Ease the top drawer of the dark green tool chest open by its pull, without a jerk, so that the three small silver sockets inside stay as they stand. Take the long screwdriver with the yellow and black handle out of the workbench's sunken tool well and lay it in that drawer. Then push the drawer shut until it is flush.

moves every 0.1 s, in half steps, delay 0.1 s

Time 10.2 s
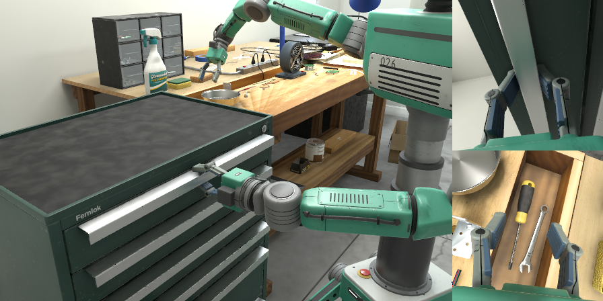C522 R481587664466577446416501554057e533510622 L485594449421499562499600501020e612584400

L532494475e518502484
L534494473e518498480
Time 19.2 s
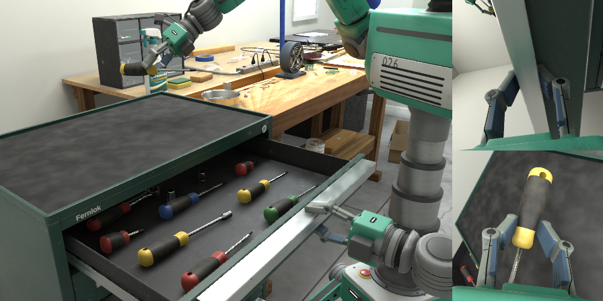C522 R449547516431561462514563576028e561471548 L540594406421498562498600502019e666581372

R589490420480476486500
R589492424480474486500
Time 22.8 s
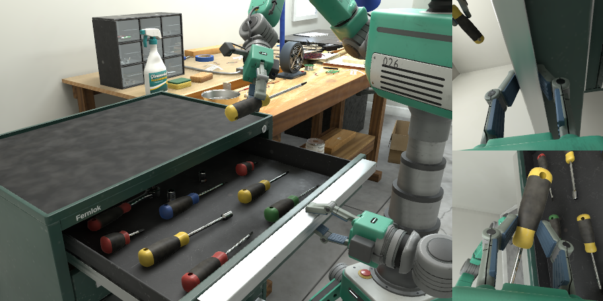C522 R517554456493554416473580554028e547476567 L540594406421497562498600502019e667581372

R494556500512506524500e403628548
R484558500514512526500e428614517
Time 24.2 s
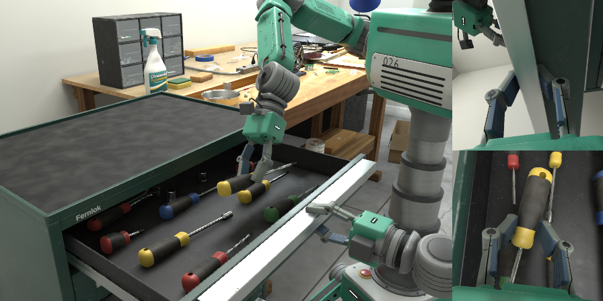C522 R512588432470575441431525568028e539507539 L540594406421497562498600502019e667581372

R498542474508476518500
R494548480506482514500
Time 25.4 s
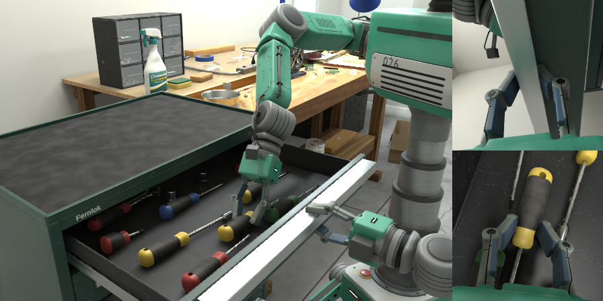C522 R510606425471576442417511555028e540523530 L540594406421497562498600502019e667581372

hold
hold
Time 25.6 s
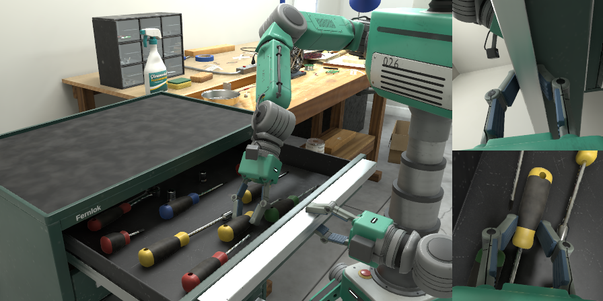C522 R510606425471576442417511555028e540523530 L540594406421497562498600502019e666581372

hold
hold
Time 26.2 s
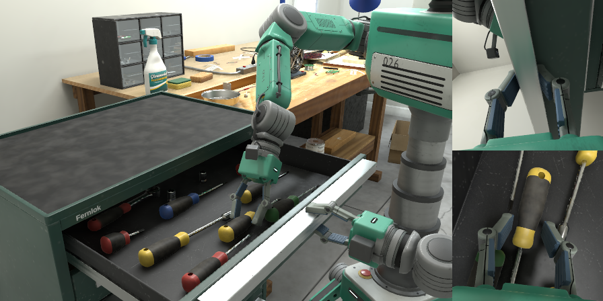C522 R510606425471576442417511555040e540523530 L540594406421497562498600502019e666581372

R504466508
R508440510
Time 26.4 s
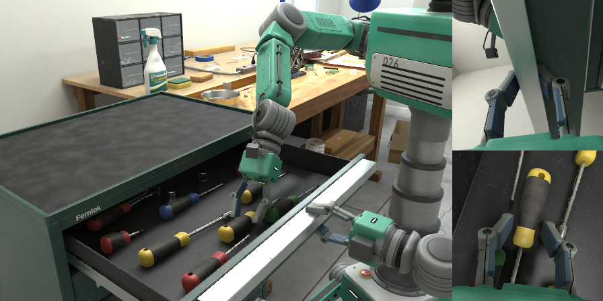C522 R511605425471576442417511555040e540523530 L540594406421497562498600502019e667581372

R512422514
R520412524e499442528 L494494504
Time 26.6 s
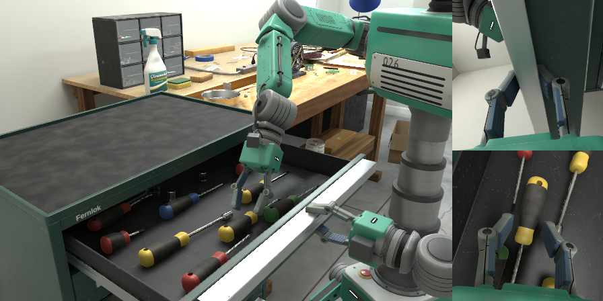C522 R511598426471576442417511555040e540519532 L540594406421497562498600502019e667581372

R527412536e499436538 L486494510
R533416545e501432544 L470494523
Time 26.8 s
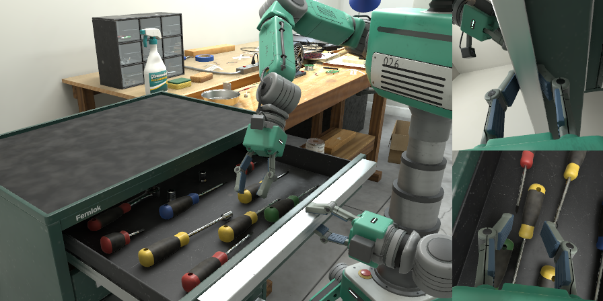C522 R514589428471576442417511555040e540512535 L540594406421497562498600502019e666581372

R537422553e507430546 L455494535
R539430557e509434546 L441494545
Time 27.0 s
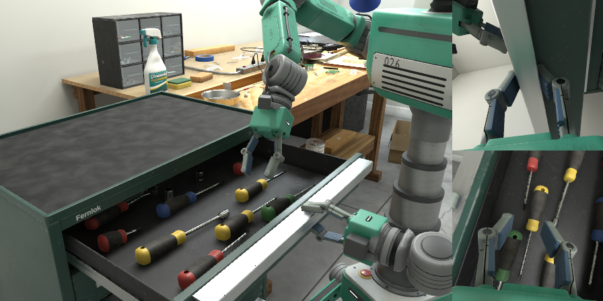C522 R516583431471576442417511555040e540504539 L538594408421497562498600502019e664581372

R537438553e509444542 L433494551
R529452541e507462530 L429494555
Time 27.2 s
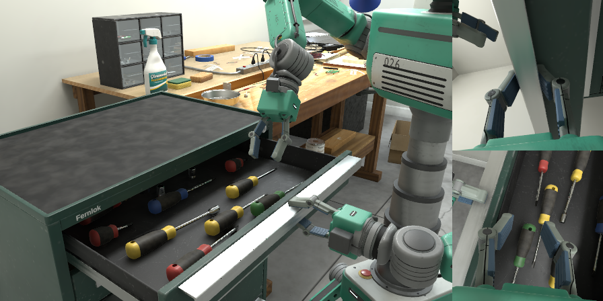C522 R521574438471576441417511555040e541496545 L531594413422497562498600502019e659583374

R521468528 L427494557
R510486514 L427494557
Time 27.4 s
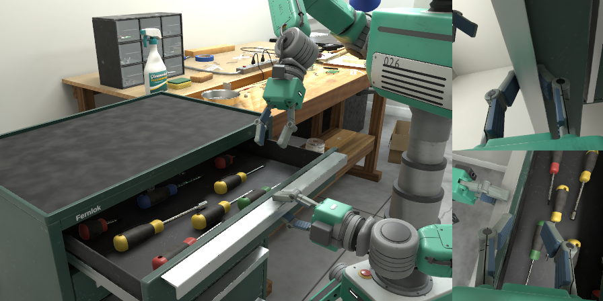C522 R523570441471576441417511555040e542490549 L526594417422497562498600502019e652584376

R504494506 L427494555
L429494555
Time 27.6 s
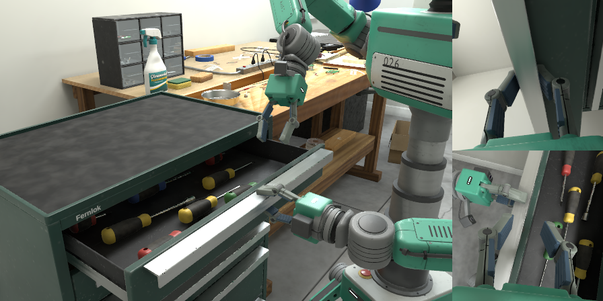C522 R525569443471576442417511555040e543489551 L517594424422497562498600502019e645585379

L429494555
L429494555
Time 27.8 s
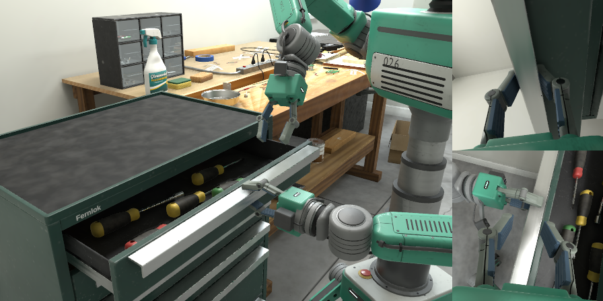C522 R525569443471576442417511555040e543489550 L510594430422497562498600502019e638586382

L429494553
L433494551
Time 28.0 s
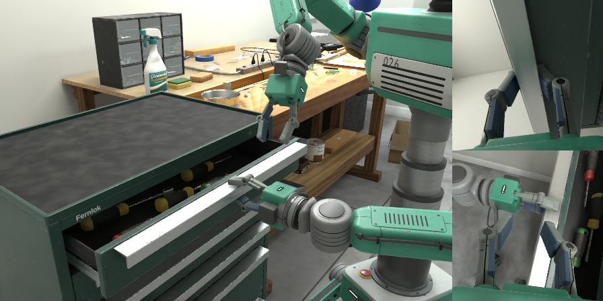C522 R525569442471576442417511555040e543489550 L503594435422497562498600502019e630586386

L437494547
L447494541
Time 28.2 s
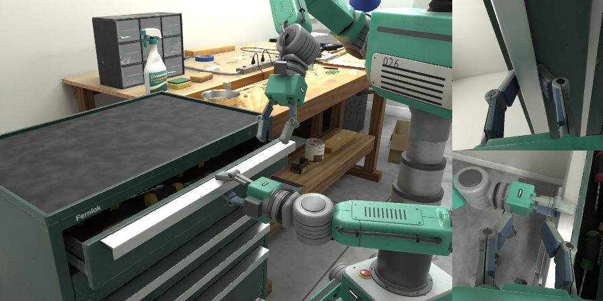C522 R525569443471576442417511555040e543489550 L497594441422497562498600502019e624586391

L459494531
L470494523
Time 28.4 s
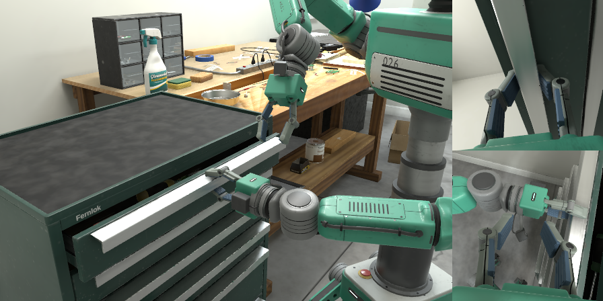C522 R524569443471576442417511555040e543489550 L492594445422497562498600502019e618585395

L476494516
L478494516
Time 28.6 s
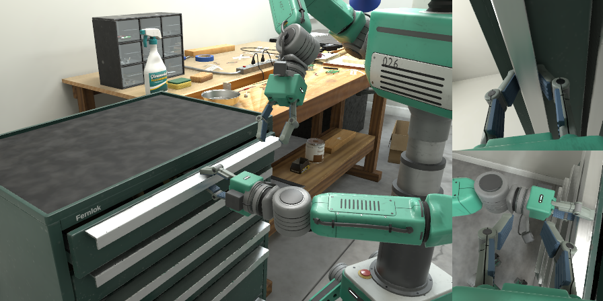C522 R524569443471576442417511555040e543489550 L489594447422497562498600502019e615585398

L478494516
L480494514
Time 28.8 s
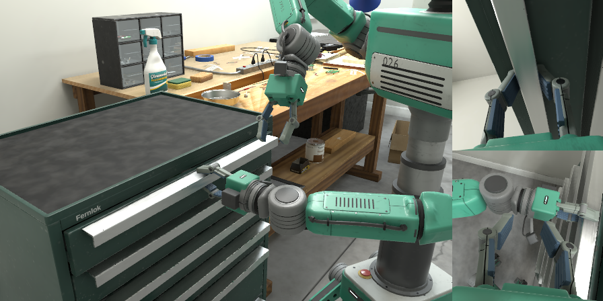C522 R525569442471576442417511555040e543489550 L487594448422497562498600502019e613585400

L484494510
L494494504
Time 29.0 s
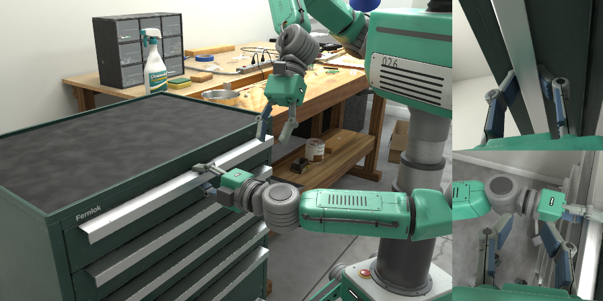C522 R524569443471576442417511555040e543489550 L485594450422497562498600502019e611584402

hold
hold
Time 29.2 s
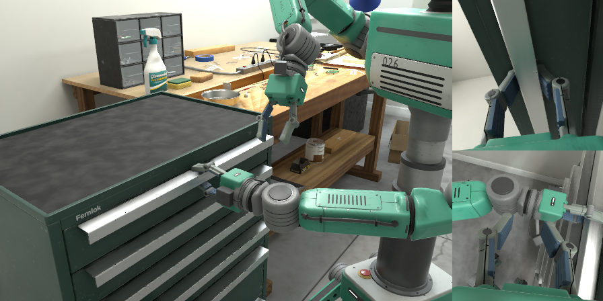C522 R525569442471576442417511555040e543489550 L485594450422497562498600502019e610584402

hold
L496494502496498496523
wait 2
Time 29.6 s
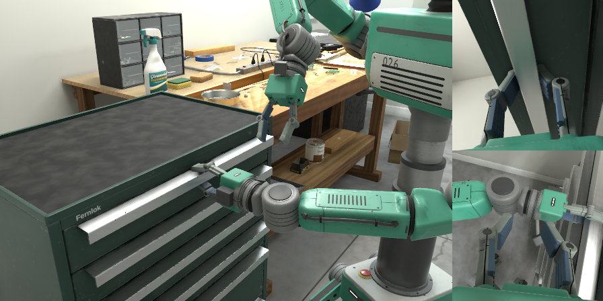C522 R525569442471576442417511555040e543489550 L485594450422497562498600502019e610584402

hold
hold
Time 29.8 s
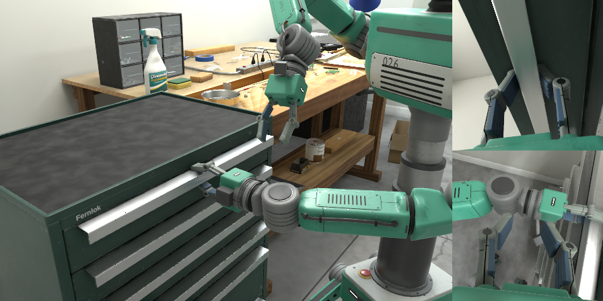C522 R525569442471576442417511555040e543489550 L484594450421498562498600501028e610584402

L504500502
L506498500500500498513
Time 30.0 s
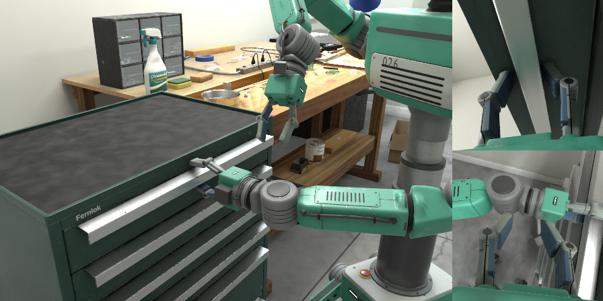C522 R524569443471576442417511555040e543489550 L484594450421499562499600500042e610583402

L514498494
L528498483e522510484
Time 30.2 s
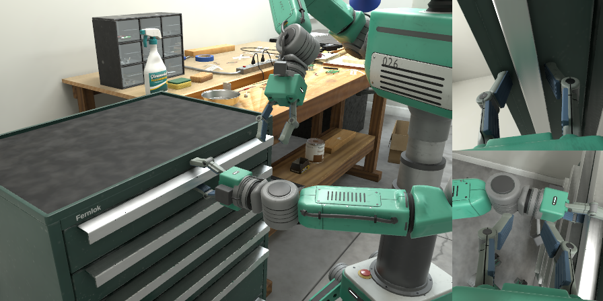C522 R524569443471576442417511555040e543489550 L484594450421499562499600500046e610583401

L549498465
L567498451
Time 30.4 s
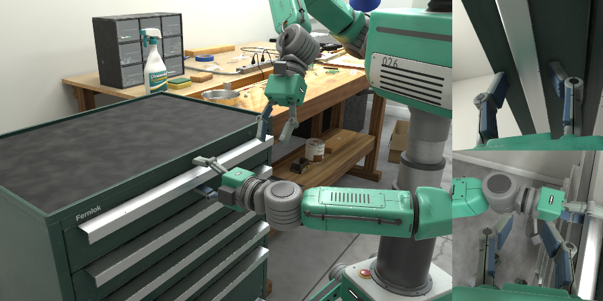C522 R524569443471576442417511555040e543489550 L486594448421500562500600501055e612583399

L577496441
L575496445
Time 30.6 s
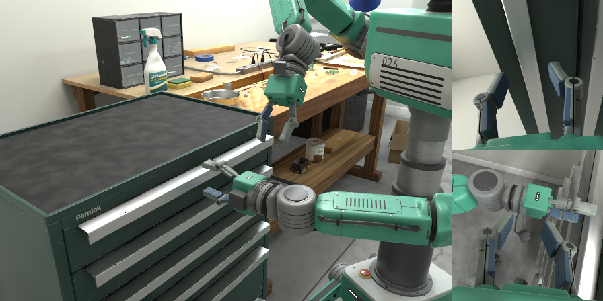C522 R524569443471576442417511555040e543489550 L493594443421500561500600500055e619584393

L557496457
L538496473
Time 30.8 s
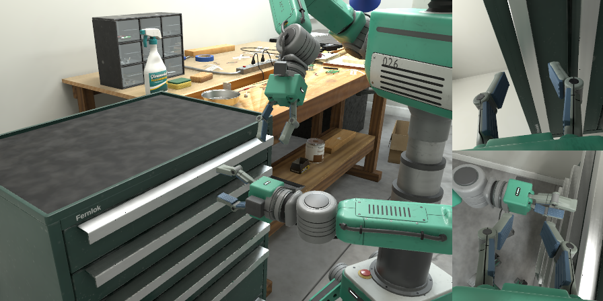C522 R525569442471576442417511555040e543489550 L499594438421500561500600500055e627584387

L518496490
L508496500
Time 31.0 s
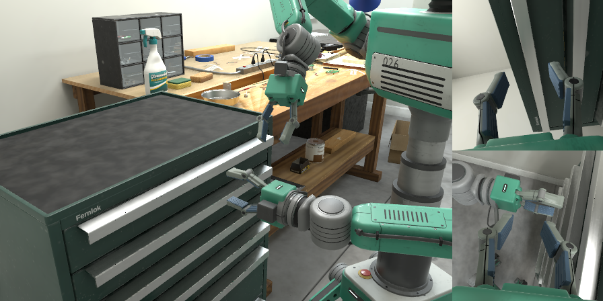C522 R525569442471576442417511555040e543489550 L505594433421500561500600500055e631584385

hold
hold
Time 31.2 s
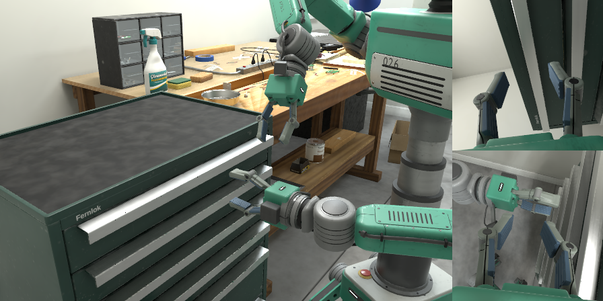C522 R525569442471576442417511555040e543489550 L506594433421500562500600500055e631584384

L500496502
hold
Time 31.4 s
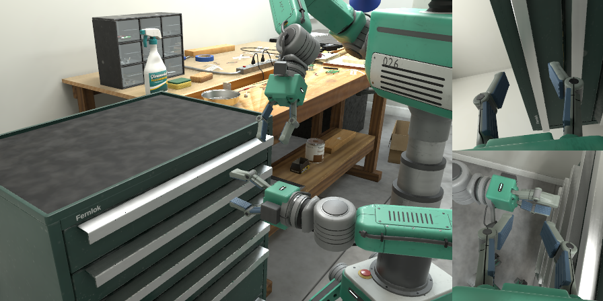C522 R525569442471576442417511555040e543489550 L506594433421500562500600500055e632584384

hold
hold
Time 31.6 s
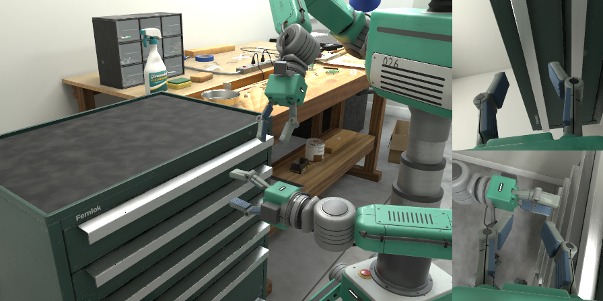C522 R525569442471576442417511555040e543489550 L506594433421500562500600501055e631584384

hold
hold
